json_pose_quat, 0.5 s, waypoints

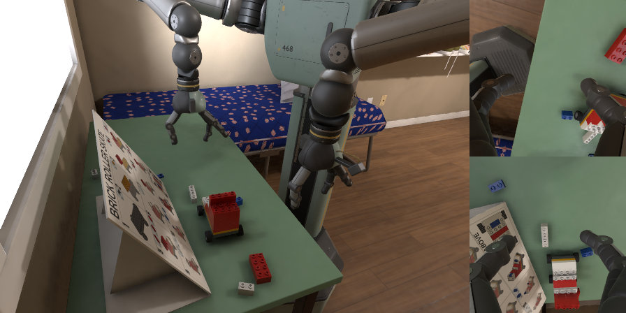R 413 -191 154, 2 3 -100, -83 55 0, 76, tips 0 -48 145, 23 103 129, 0 46 146, -23 102 129. L 409 197 142, -2 1 -100, 94 -33 -2, 78, tips 0 49 145, 23 -101 130, 0 -47 146, -23 -103 129. Base. Camera 928 355 530, -70 -51 -50, -62 79 5
{"right": {"position": [0.413, -0.191, 0.154], "rotation": [0.016, -0.472, 0.882, 0.010], "gripper": 0.076, "thumb": [0.000, -0.048, 0.145], "index": [0.023, 0.103, 0.129], "middle": [0.000, 0.046, 0.146], "ring": [-0.023, 0.102, 0.129]}, "left": {"position": [0.409, 0.197, 0.142], "rotation": [0.010, -0.815, -0.580, 0.005], "gripper": 0.078, "thumb": [0.000, 0.049, 0.145], "index": [0.023, -0.101, 0.130], "middle": [0.000, -0.047, 0.146], "ring": [-0.023, -0.103, 0.129]}, "base": [0.000, 0.000, 0.000]}

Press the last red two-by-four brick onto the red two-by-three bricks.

{"right": {"position": [0.383, -0.251, 0.136], "rotation": [0.001, -0.473, 0.881, -0.005], "index": [0.023, 0.102, 0.130], "ring": [-0.023, 0.101, 0.130]}, "left": {"position": [0.421, 0.180, 0.142], "rotation": [0.013, -0.910, -0.415, 0.004], "thumb": [0.000, 0.048, 0.145], "index": [0.023, -0.103, 0.129], "middle": [0.000, -0.046, 0.146]}}
